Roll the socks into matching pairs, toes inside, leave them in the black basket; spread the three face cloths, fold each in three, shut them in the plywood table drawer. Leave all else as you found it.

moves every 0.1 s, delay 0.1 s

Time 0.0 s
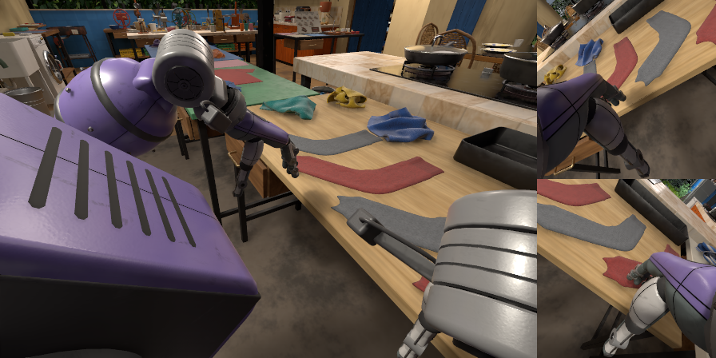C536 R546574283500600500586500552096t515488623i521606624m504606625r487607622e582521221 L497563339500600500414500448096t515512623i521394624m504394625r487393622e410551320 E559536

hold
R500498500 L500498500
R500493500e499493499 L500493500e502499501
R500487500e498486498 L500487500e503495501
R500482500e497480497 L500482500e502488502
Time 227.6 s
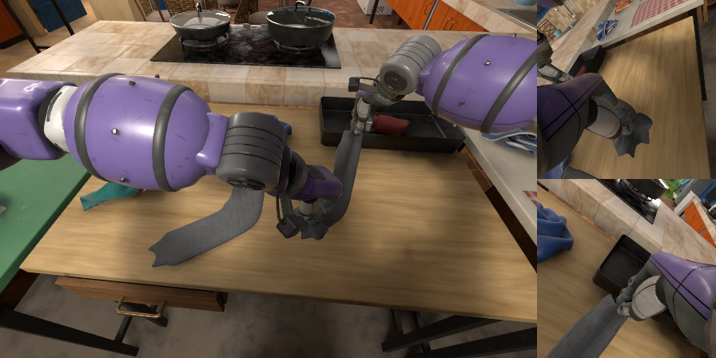C549 R553592376499600497510503599000t515538625i522551626m504549626r487547621e591535289 L516593309500600501412501452000t510457624i520458622m504446627r487452622e420533300 E500549

R482500497e493496505 L482499496
R482500496 L482499496
R480499496 L481500496
R480500496 L480500496
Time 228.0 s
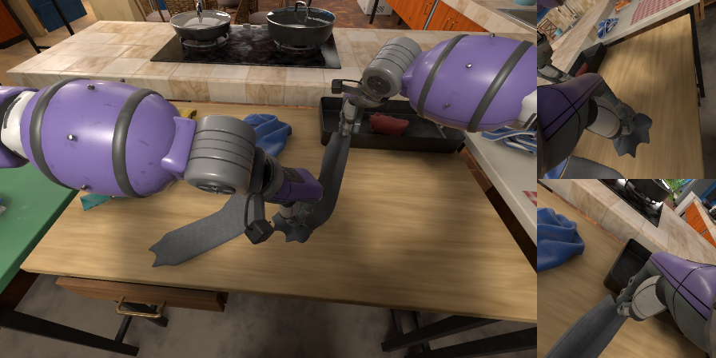C549 R544592374499600497510503599000t515538625i522551626m504549626r487547621e587534292 L507592307500600501412501452000t510457624i520458622m504446627r487452622e410533295 E500549

R479500497 L479500497
R478500497 L479500497
R479500496 L478500496
R478500497 L478500496e481494485
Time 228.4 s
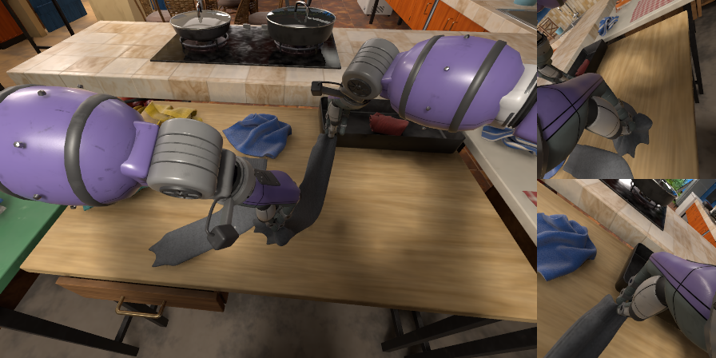C549 R536592373499600497510503599000t515538625i522551626m504549626r487547621e584534294 L499592306500600501412501452000t510457624i520458622m504446627r487452622e403533291 E500549

R478500498 L478500497
R478500497 L478500498499500500500
R478500497 L478500498
R478499498 L478500499
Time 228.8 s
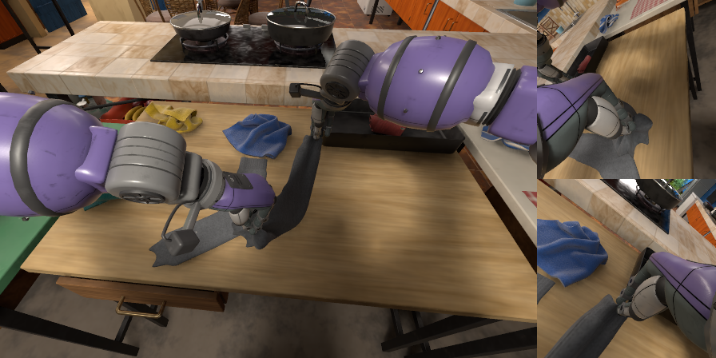C549 R526593372499600497510503599000t515538625i522551626m504549626r487547621e579534297 L489593305500600500412501452000t510457624i520458622m504446627r487452622e394531283 E500549

R477500499 L478500499
R477500500 L477500499
R478500500 L477500499
R478501499 L477501499
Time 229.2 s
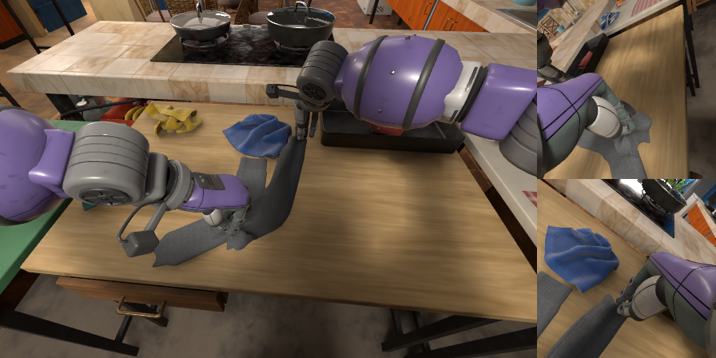C549 R516593371499600497510503599000t515538625i522551626m504549626r487547621e572535300 L479593304500600500412500452000t510457624i520458622m504446627r487452622e386530275 E500549

R477504499 L477504500
R477507500 L477507501
R477510501 L478510501
R478512500 L479512500
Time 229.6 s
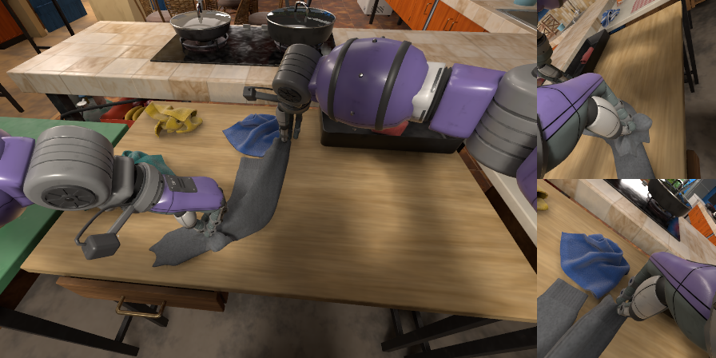C549 R506594371499600497510503599000t515538625i522551626m504549626r487547621e564536302 L469594304500600500412500452000t510457624i520458622m504446627r487452622e380531265 E500549

R480513500 L480513500
R483512501 L482512501
R484513503 L484513503
R485515504 L485514504
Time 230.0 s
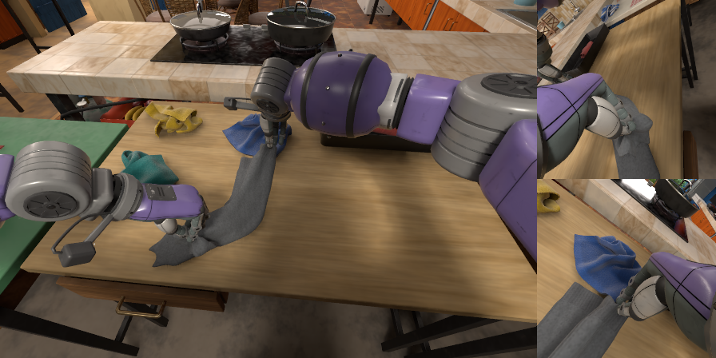C549 R497599371499600497510503599000t515538625i522551626m504549626r487547621e556539303 L461599305500600500412500452000t510457624i520458622m504446627r487452622e377532258 E500549

R487515506 L487515506e499499498
R488515508 L488516508
R489516508 L489515508
R490515506 L489515506
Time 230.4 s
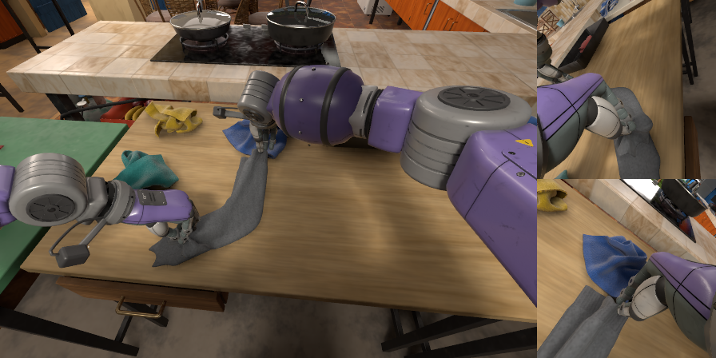C549 R491606374499600497510503599000t515538625i522551626m504549626r487547621e547543304 L455606307500600500412500452000t510457624i520458622m504446627r487452622e376533256 E500549

R491514505 L490514505
R491513505 L491514505
R491513505 L492514505
R493513504 L493513504
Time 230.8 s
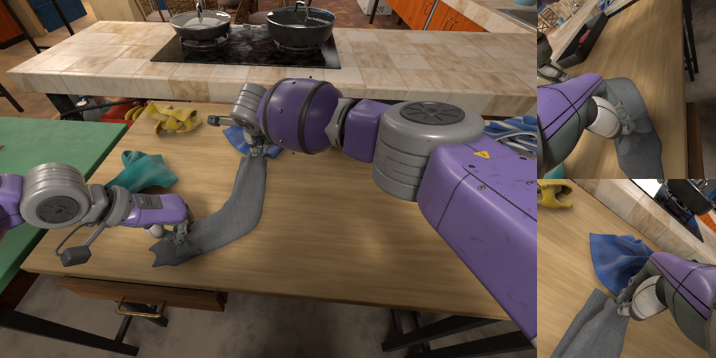C549 R487612376499600497510503599000t515538625i522551626m504549626r487547621e539546303 L450612310500600500412500452000t510457624i520458622m504446627r487452622e376534256 E500549

R495513503 L495512503
R496512502 L496512502
R496512501 L497512502
R497510502 L497510501
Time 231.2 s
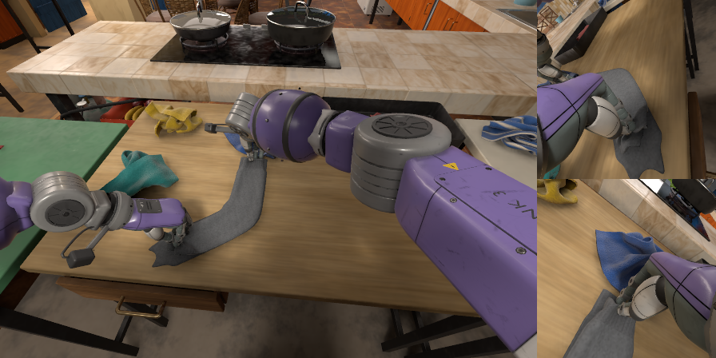C549 R484618378499600497510503599000t515538625i522551626m504549626r487547621e532550301 L448619311500600500412500452000t510457624i520458622m504446627r487452622e377536258 E500549

R499506501 L498506501
hold
hold
hold
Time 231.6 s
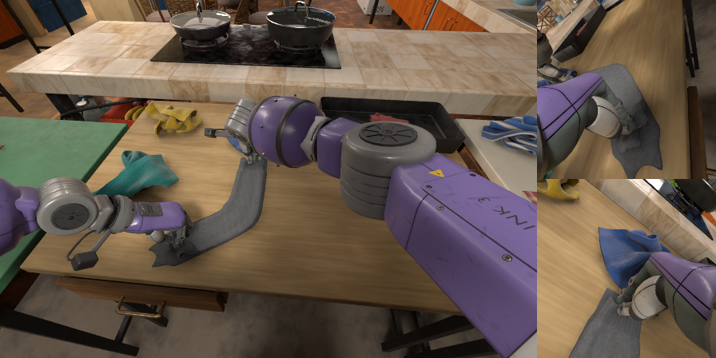C549 R484620378499600497510503599000t515538625i522551626m504549626r487547621e530551300 L447621311500600500412500452000t510457624i520458622m504446627r487452622e377537258 E500549

R500500501 L499501499t507479491i500506497
R500500502t501511496i498495498m500500498r500505501 L497501499t506489495i501498500m501503497r500494501
R499500502t500499498i499507500m500510499r500508500 L497501498t505509500i501486503m500490499r499486501
R500500502t500491500i499515501m500517501r500519502 L497501498t505523501i502469504m500485499r499477501
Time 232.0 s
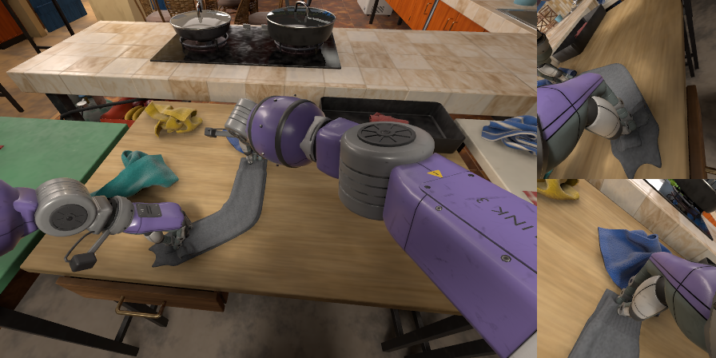C549 R484620379499600497510503599000t515539625i521551626m504550626r487549622e530551300 L446621311500600500412500452000t510456623i521456623m504444627r487449622e377537258 E500549

R500500502t501489500i500515499m500514499r500514500 L497502499t505527502i501474503m500485499r500479499
Ri500510499m500508499r500509500 L498502499t502518500i500476499m500488499r501487499
R500500502i500503499m500502499r500503499 L498501499t500507500i499484498r501494499
Rt500499500 L497500498t500501500i499487498m500497500
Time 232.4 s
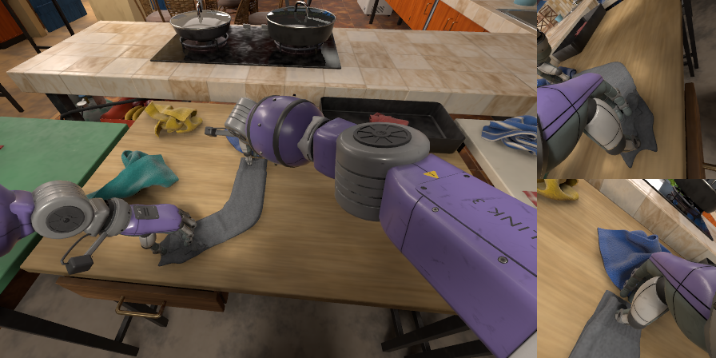C549 R484620379499600497510503599022t515529624i521566625m504565625r487565622e529551300 L445621310500600500412500452039t515481624i521426625m504427625r487426622e376537257 E500549

L497500499
Ri500499500 L498500499i499497500
L497500499i500500501
L497500498i500503502
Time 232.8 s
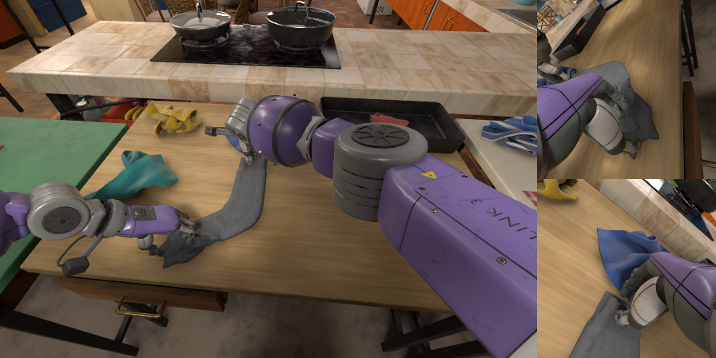C549 R484620380499600497510503599023t515528624i521566625m504566625r487566622e528551300 L444621310500600500412500452045t515481624i520417624m504425625r487425622e376537255 E500549

L497500498i500504501
L497500498i500505501m501501500
L497501499i500505501
L498501499i500505501
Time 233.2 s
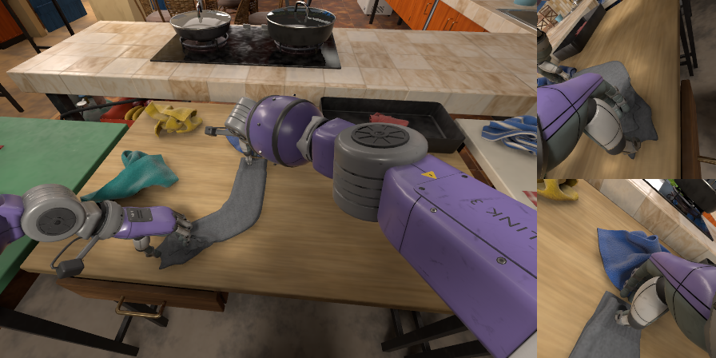C549 R484620380499600497510503599022t515528624i521565625m504566625r487566622e528551300 L443621309500600500412500452043t515481624i521422625m504425625r487425622e375537254 E500549

Li500504500
L499500500i500504500
hold
hold
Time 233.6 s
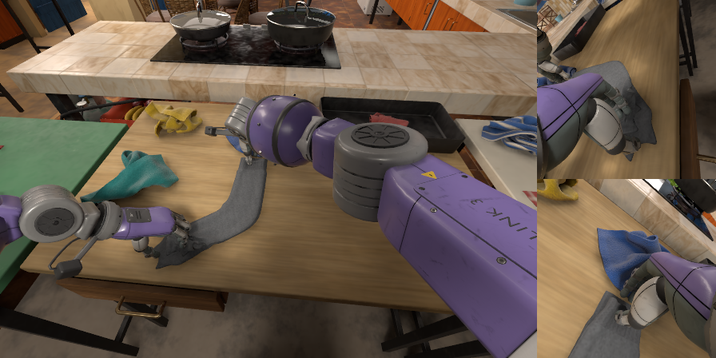C549 R484620380499600497510503599022t515528624i521565625m504566625r487566622e528551300 L442621309500600500412500452040t515481625i521426626m505426625r487425622e375537253 E500549

Li500502499m499500500
hold
Li501500499
hold
R500499500
R500492500 L500499500i500499500
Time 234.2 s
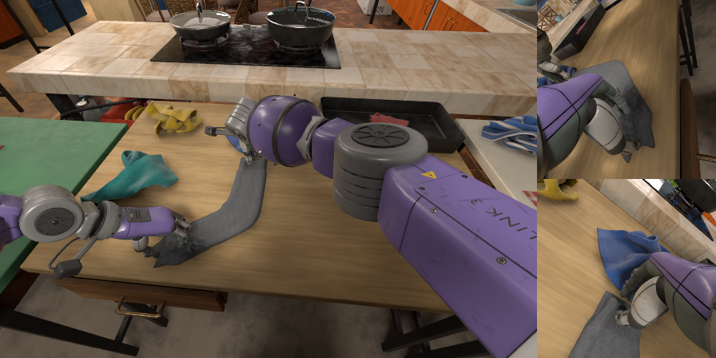C549 R484620380499600497510503599022t515528624i521565625m504566625r487566622e528551300 L442621309500600500412500452040t515481625i522427625m504426625r487425622e375537253 E500549

R500484499 L500497500
R500480498 L500496500
R500478498 L500496500
R500479498 L500496500
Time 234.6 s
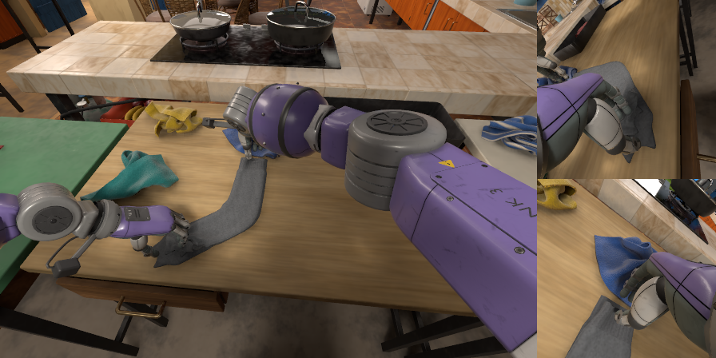C549 R484614379499600497510503599022t515528624i521565625m504566625r487566622e532548301 L442620309500600500412500452040t515481625i521426625m504426625r487425622e375536253 E500549

R501481497 L500495500
R504484495 L500495500
R508485495 L500495500
R512486494 L501495500
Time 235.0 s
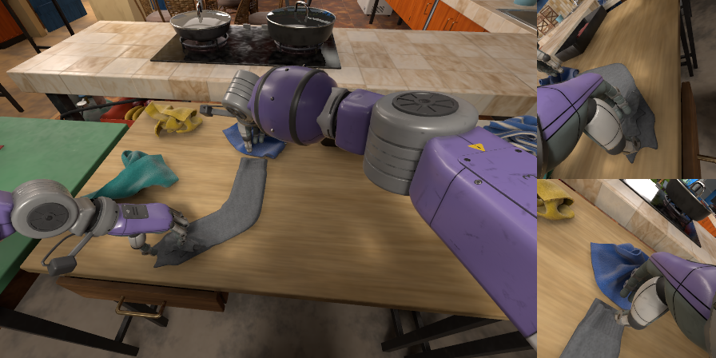C549 R485605378499600497510503599022t515528624i521565625m504566625r487566622e537543303 L442618309500600500412500452040t515481625i521426625m504426625r487425622e375536252 E500549

R517486492 L500495500
R523487490 L500495500
R528487489 L500495500
R533487488 L500496500
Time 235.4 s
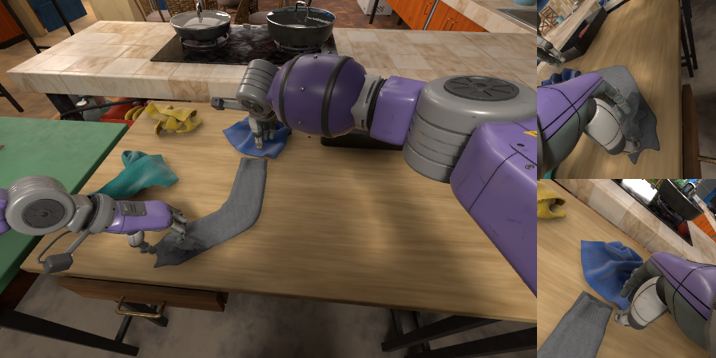C549 R493599374499600498510502599022t515528624i521565625m504565625r487566622e549539304 L442616309500600500412500452040t515481625i521426625m504426625r487425622e374535251 E500549

R535489488 L500496500
R539489487 L500496500
R540491486 L500497500
R541492485 L500498500
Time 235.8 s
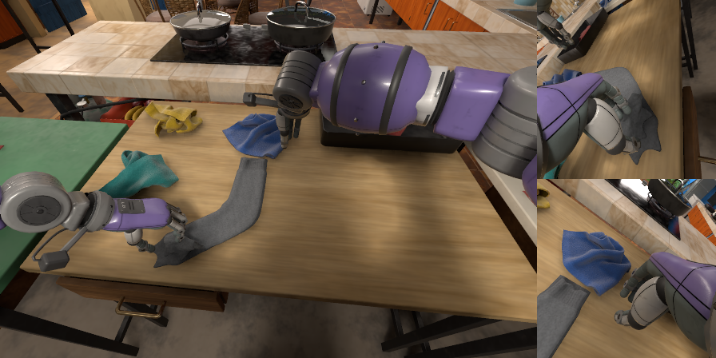C549 R511594367499600498510502600022t515528624i521565625m504565625r487566622e571535300 L442614309500600500412500452040t515481625i521426625m504426625r487425622e374535251 E500549

R541492485 L499498500501500499500
R538494485 L499499499
R537495485499499499500 L499499499501500498500
R534496485499497499500 L498499499
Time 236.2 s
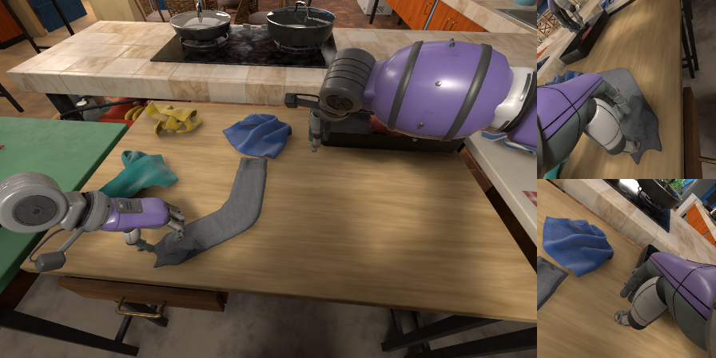C549 R527591361499600498509502600022t515528624i521565625m504565625r487566622e584533294 L442613309501600501412502452040t515481625i521426625m504426625r487425622e374535250 E500549

R530497485500495500500 L497499499501500499500
R529497485500494500500 L497499498501500499500
R528497485500494500500 L497499498501500498500
R528497485501493500500 L497499498
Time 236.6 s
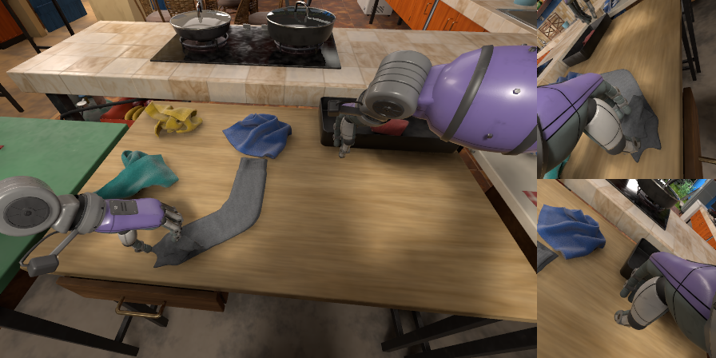C549 R542590354500600498501502600022t515528624i521565625m504565625r487566622e600532282 L441613308504600503412505452040t515481625i521426625m504426625r487425622e373535247 E500549

R528497485501493500500 L496499498500500499500
R525498485500494500500 L497499498501500499500
R524499486500494500500 L497500498501500498500
R523499486500494500500 L496500498
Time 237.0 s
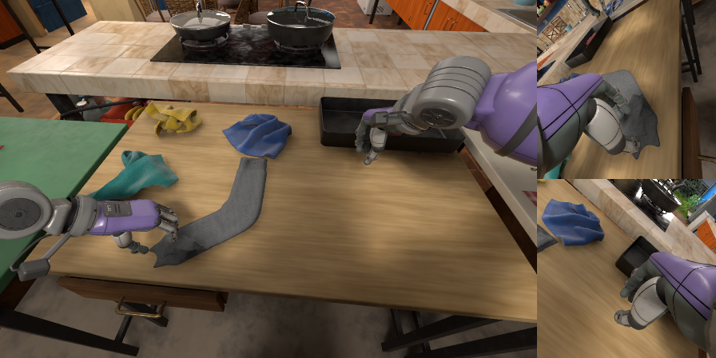C549 R552589348500600499492501600022t515528624i521565625m504565625r487566622e607532273 L439612307506600504412507452040t515481625i521426625m504426625r487425622e372534245 E500549

R522499486500495500500 L496500498500500499500
R521499487500495500500 L497500498
R519499489500496500500 L497500499501500499500
R516500490500496500500 L497500499
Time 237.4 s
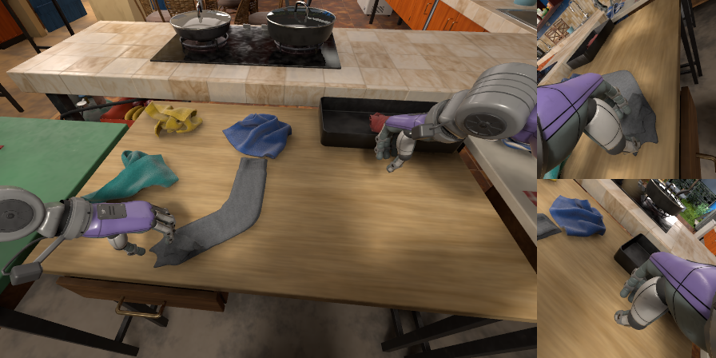C549 R561588342500600500484500599022t515528624i521565625m504565625r487566622e614531263 L438612307507600504413509452040t515481625i521426625m504426625r487425622e372534243 E500549

R514500491500497500500 L498500499
R509500495500498500500 L499500499
R503500498
hold
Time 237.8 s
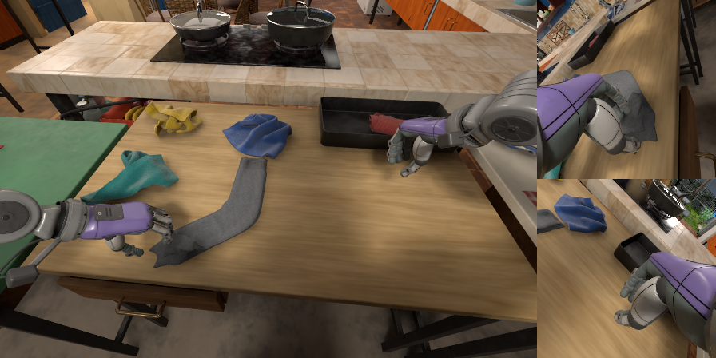C549 R566588339500600500480500598022t515528624i521565625m504565625r487566622e617531256 L437612306508600505413509452040t515481625i521426625m504426625r487425622e372534242 E500549

hold
L501503501t500501500i500498501m500498500r500499500
L503507501499501501500
L504510501
L503511501499500502500
